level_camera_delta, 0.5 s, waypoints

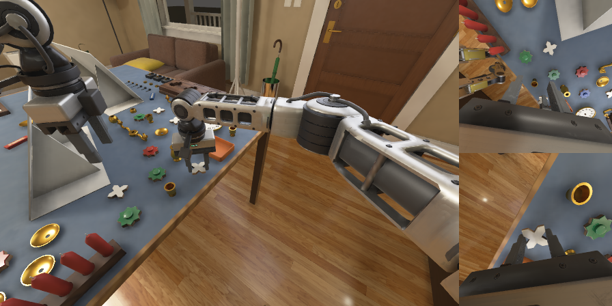R -97 400 376, -1 100 0, -98 -1 -19, 40. L -264 231 272, 0 100 0, -14 0 99, 50. Base. Camera 442, 0 67 74, 100 0 0

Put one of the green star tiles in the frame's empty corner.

R585447457500462499490 L520589571500500500487
